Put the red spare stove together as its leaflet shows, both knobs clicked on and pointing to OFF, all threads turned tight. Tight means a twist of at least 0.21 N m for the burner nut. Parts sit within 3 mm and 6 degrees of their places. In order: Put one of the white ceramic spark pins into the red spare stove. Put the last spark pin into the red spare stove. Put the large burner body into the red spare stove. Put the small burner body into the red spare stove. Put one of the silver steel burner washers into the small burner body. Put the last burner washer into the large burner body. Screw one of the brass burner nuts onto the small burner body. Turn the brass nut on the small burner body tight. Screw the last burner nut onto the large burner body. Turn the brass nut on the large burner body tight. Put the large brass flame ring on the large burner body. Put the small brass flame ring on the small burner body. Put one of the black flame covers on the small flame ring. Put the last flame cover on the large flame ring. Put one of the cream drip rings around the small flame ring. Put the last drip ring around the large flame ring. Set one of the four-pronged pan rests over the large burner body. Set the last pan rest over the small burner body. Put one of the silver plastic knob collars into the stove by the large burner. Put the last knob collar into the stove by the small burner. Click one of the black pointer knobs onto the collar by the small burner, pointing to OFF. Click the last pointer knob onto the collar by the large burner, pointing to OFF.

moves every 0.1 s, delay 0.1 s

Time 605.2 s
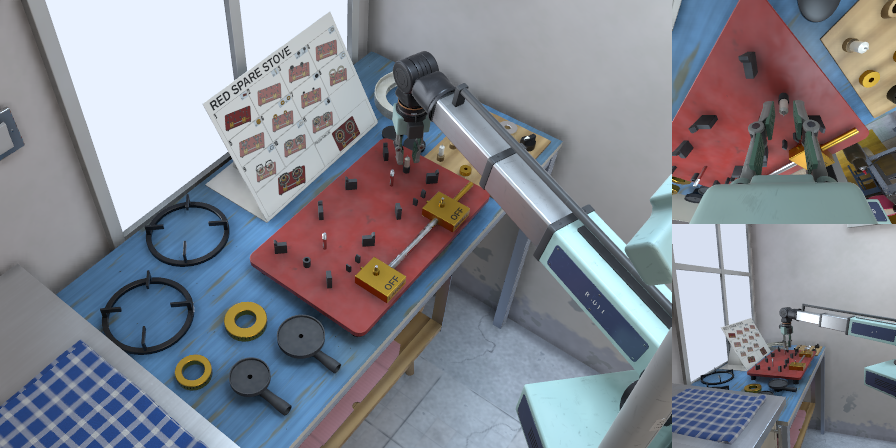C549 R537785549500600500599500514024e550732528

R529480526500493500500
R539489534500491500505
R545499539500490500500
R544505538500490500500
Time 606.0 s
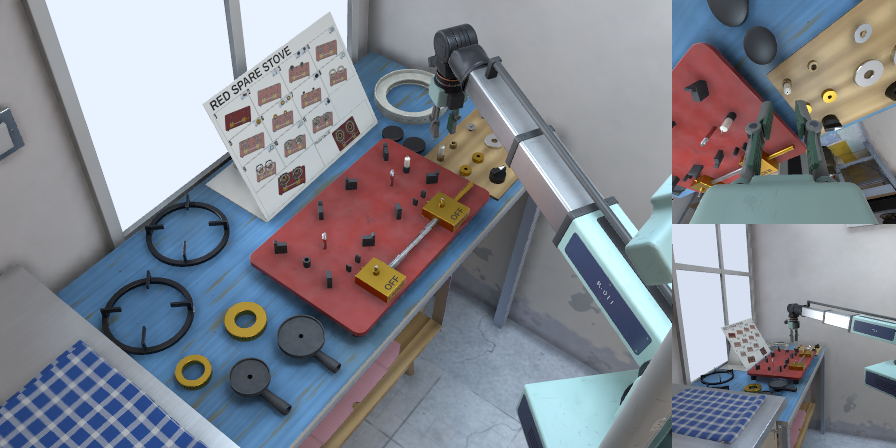C549 R558782567499600500595501531029e568728544

hold
hold
hold
R500511500
R499522500
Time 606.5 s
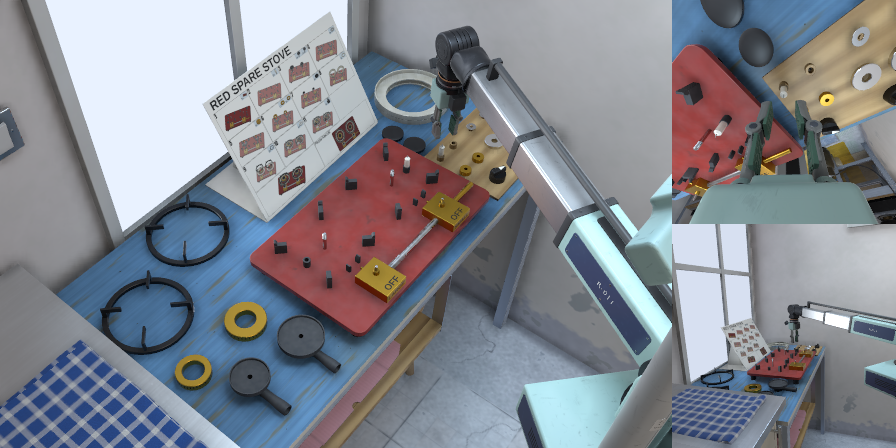C549 R559783568500600500595500531029e569730545

R499529500
R500529500
R500526500
R500524500
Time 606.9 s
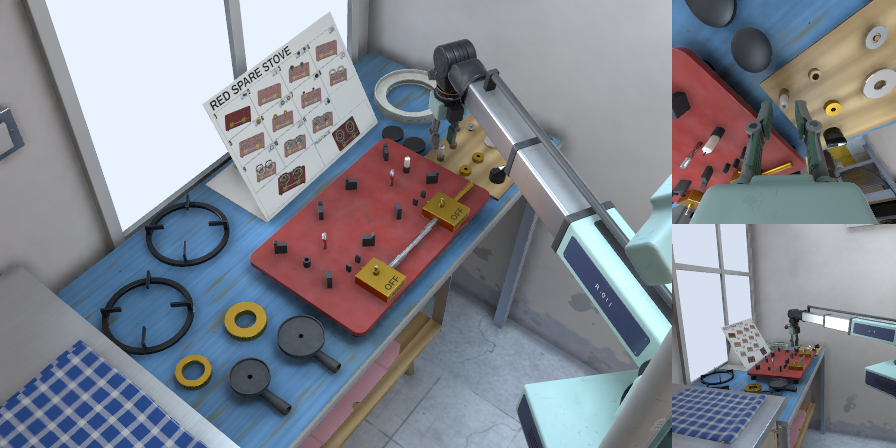C549 R559793568500600500595500531029e569737545

R500516500
hold
hold
hold
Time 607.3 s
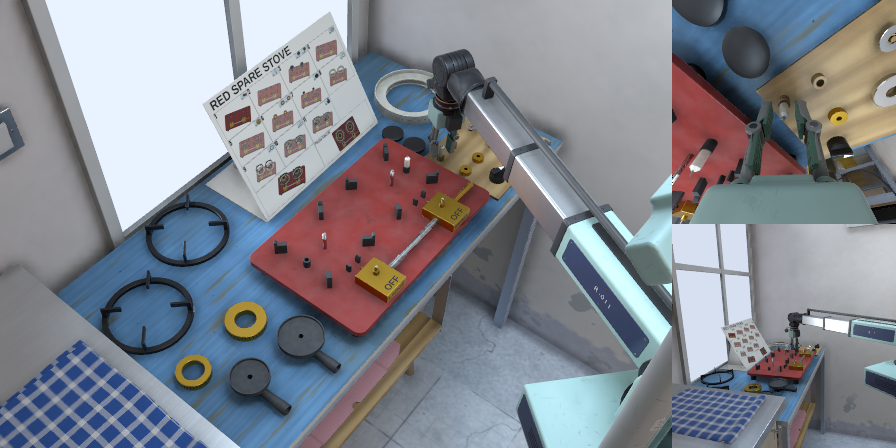C549 R559798568500600500595500531029e569742545

R500500500500500500471
hold
hold
hold
hold
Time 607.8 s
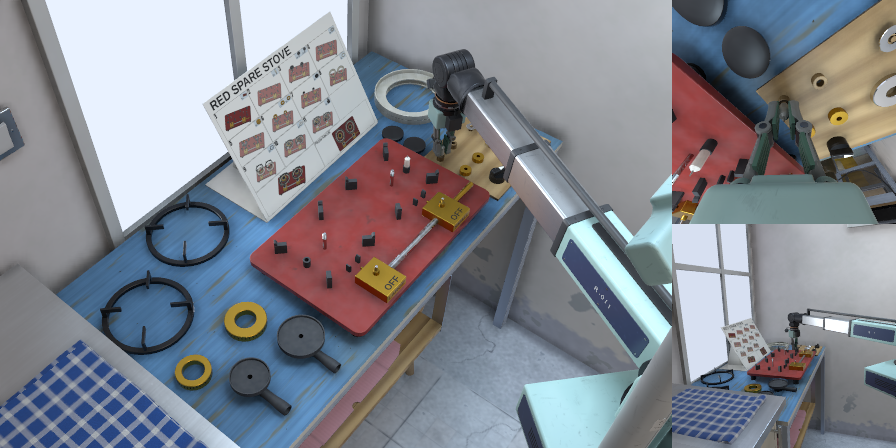C549 R559798568500600500595500531011e569742545

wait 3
R500492500
R500483499
R499473499
R498466497
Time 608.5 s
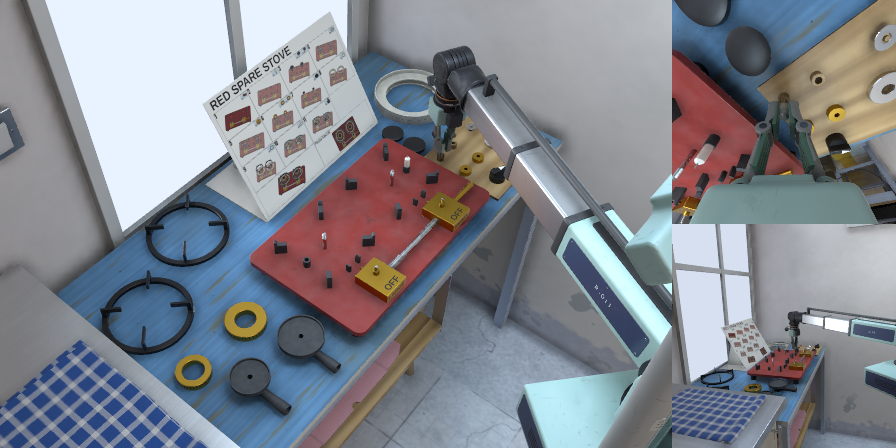C549 R559794568500600500595500531011e569740545

R492458491
R486453484
R476455473
R469462465
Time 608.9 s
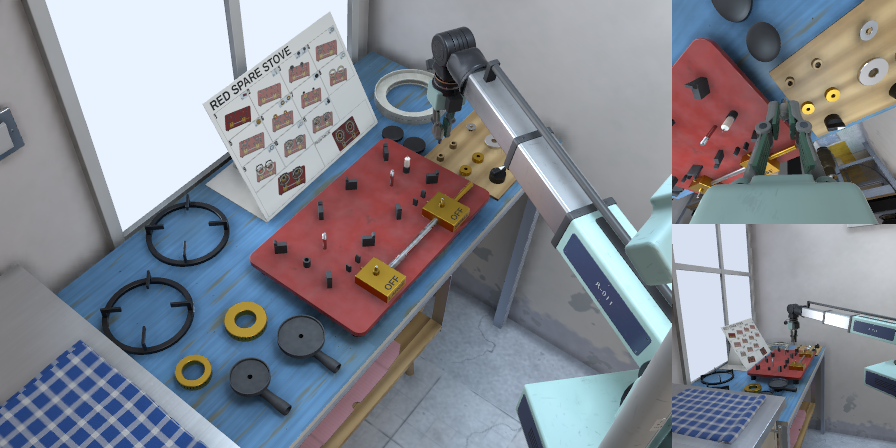C549 R556780564500600500595500531011e567729542

R463472458
R460480454
R459489453499500500500
R458494452
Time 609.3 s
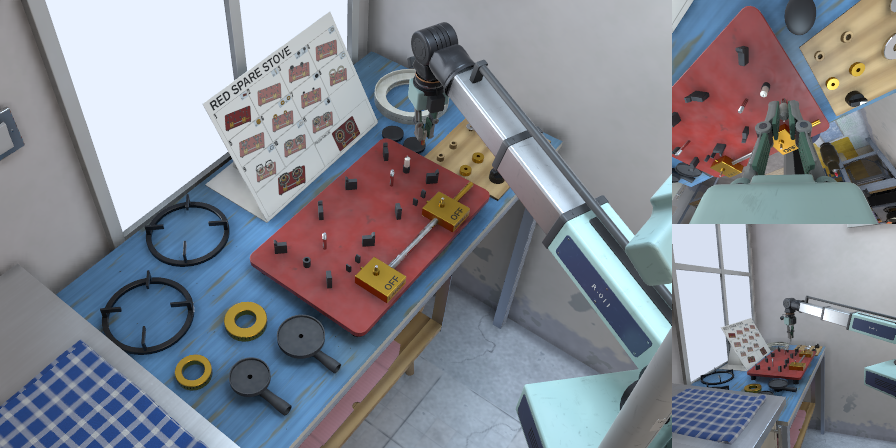C549 R543770550500600501595500531011e556719530

R457498451
R457499451
R457500451
R457500452
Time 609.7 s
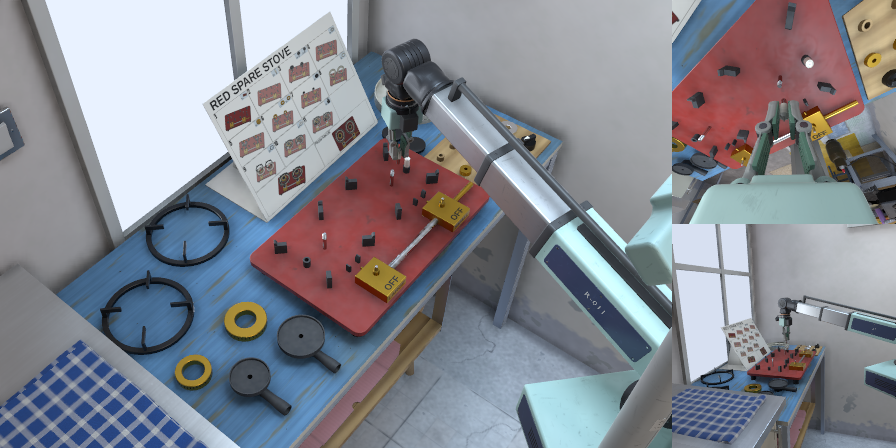C549 R528769533500600500595500531011e544718516

R457500451
R457500451
R458500451
R458500452
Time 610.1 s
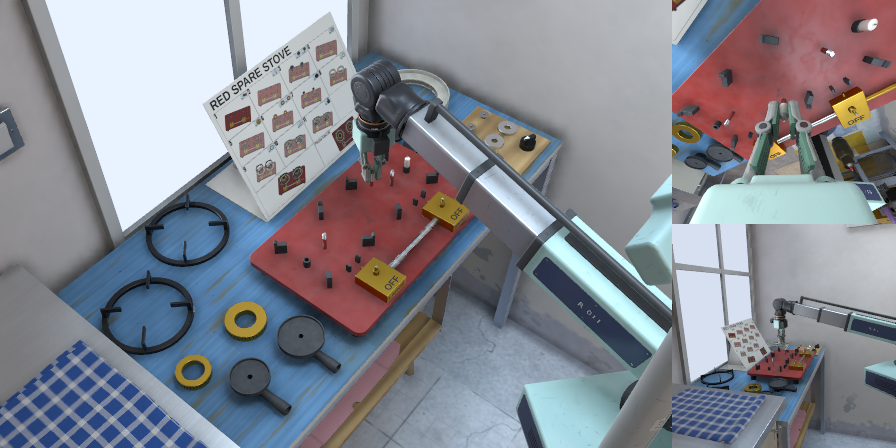C549 R515769519500600500595500531011e531718501

R458500452
R458501452
R458503452
R459505453
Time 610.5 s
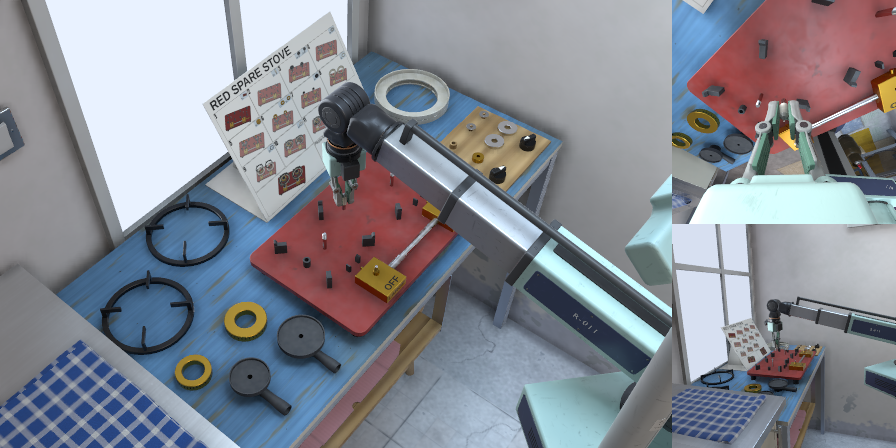C549 R498770500500600500595500531011e519718487

R460508455
R464512459
R472516468
R481518478
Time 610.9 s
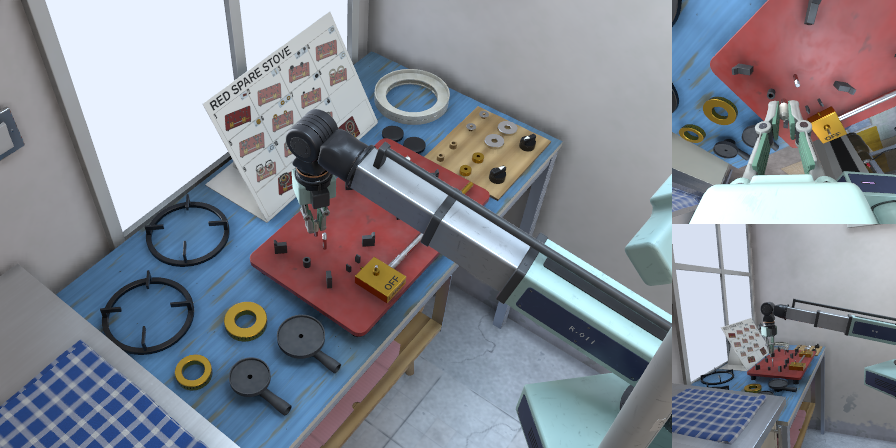C549 R485773485500600500595500531011e507720474

R490513489
hold
hold
hold
